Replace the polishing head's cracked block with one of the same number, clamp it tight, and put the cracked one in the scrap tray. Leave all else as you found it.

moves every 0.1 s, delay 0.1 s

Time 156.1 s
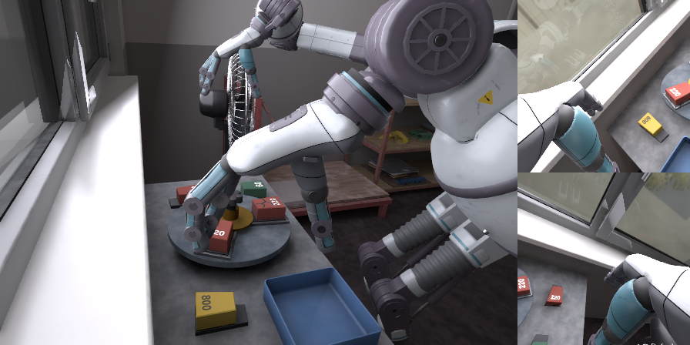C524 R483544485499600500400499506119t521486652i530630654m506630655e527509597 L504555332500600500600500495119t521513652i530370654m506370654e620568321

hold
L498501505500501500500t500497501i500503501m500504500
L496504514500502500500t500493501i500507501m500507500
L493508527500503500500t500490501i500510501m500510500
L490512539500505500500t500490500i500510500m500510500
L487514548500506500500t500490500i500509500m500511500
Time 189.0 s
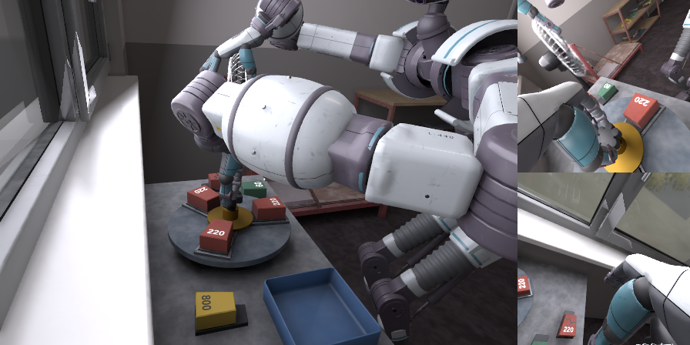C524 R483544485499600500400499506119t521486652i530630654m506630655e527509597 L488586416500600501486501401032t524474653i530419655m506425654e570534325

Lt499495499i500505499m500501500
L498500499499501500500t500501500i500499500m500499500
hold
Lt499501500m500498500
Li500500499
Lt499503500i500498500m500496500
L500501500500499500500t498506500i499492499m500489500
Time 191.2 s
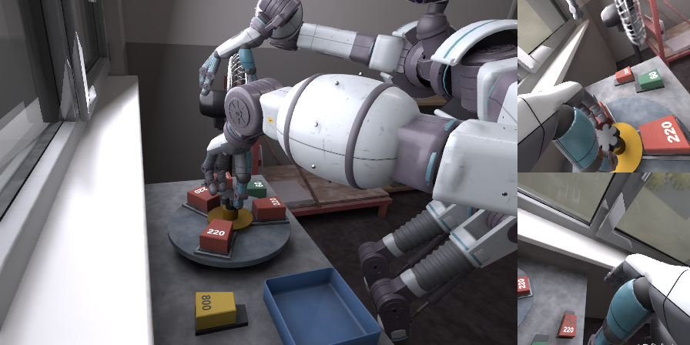C524 R483544485499600500400499506119t521486652i530630654m506630655e527509597 L487586415500600500561500421059t521482653i530402655m505403655e586529318

L500500500500481500500
L500500500500481500500
L501500500500482500500
L501500499500482500500
L501500499500483501500
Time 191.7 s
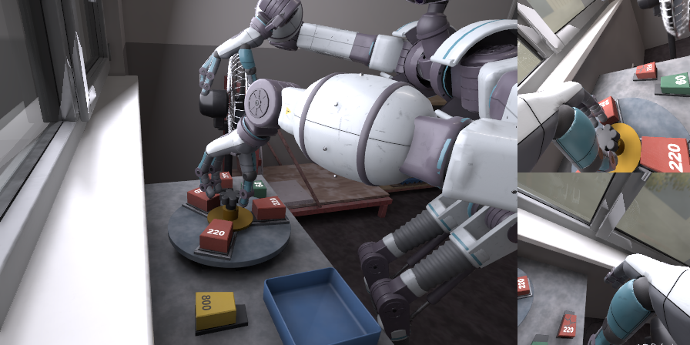C524 R483544485499600500400499506119t521486652i530630654m506630655e527509597 L488586415500600500585500447058t522481653i530402655m505403655e588529317

L500499500500488501500
hold
L500500500
hold
hold
hold
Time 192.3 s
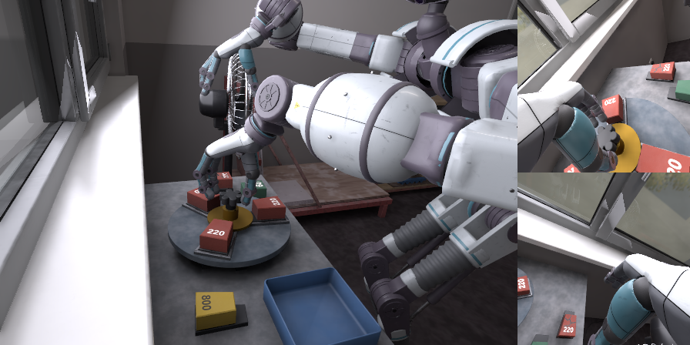C524 R483544485499600500400499506119t521486652i530630654m506630655e527509597 L488586415500600500591501459058t522481653i530402655m505403655e588529317

hold
L501501499
L501501497
L501501497
hold
hold
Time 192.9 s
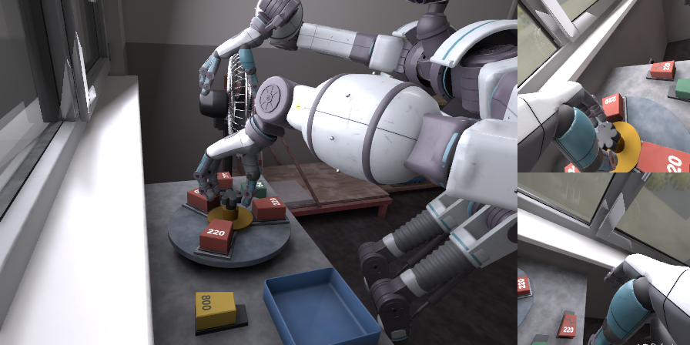C524 R483544485499600500400499506119t521486652i530630654m506630655e527509597 L488586414500600500591501459058t522481653i530402655m505403655e589529317

Lm500501500
L500500500500501500500t500496500i500504500m500504500
L500499500500502500500t500493500i500507500m500508500
Lt500490500i500510500m500510500
Lt500489500i500511500m500511500
Lt500502500i500511500m500506500
Li500500499m500506500
